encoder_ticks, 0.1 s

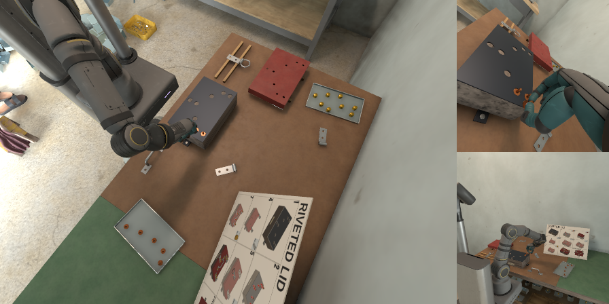R joints 18 12 -9 109 48 74 -116, 421 -38 107, 2 12 -99, 35 93 12, 0, tips 15 30 90, 16 45 92, 6 37 56. Torso joints 503. Base. Camera 675 -208 702, -19 29 -94, 85 52 -1
2256,2189,1949,3288,2590,2889,726,0,15,30,90,16,45,92,6,37,56,503,0,0,2048

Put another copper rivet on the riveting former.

2199,2159,2003,3351,2568,2889,683,0,15,32,89,16,42,91,6,37,56,503,0,0,2048
